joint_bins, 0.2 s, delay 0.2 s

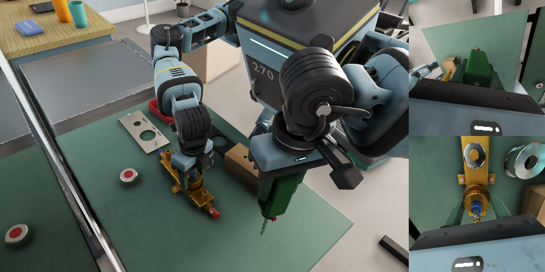R joints 114 -3 -99 72 -88 82 152, 500 77 908, 1 -1 -100, -98 -21 -1, 60. L joints 143 53 -100 93 109 -103 109, 499 327 1137, -1 0 -100, 93 -37 -1, 42. Torso joints 432. Base. Camera 767 456 1517, -45 -56 -69, -79 61 2

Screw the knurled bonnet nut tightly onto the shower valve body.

127 128 129 129 126 128 42 139 128 128 128 128 128 128 128 69 128 128 128 128
